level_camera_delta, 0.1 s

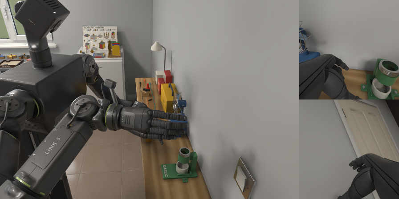R 54 291 421, 92 24 32, 39 -38 -84, 81, tips 13 -10 103, 18 89 104, 3 90 105, -11 90 102, -24 88 86. L 100 676 794, 35 77 -53, -83 0 -56, 48, tips 12 2 104, 12 -80 105, 5 -37 62, -8 -34 55, -18 -33 48. Base. Camera 791, 1 50 87, 100 -1 0

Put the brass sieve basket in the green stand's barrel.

R500500500500500500500 L479474556508520504501t500500500i500500500m500500500r500500501l500500501 B500500500
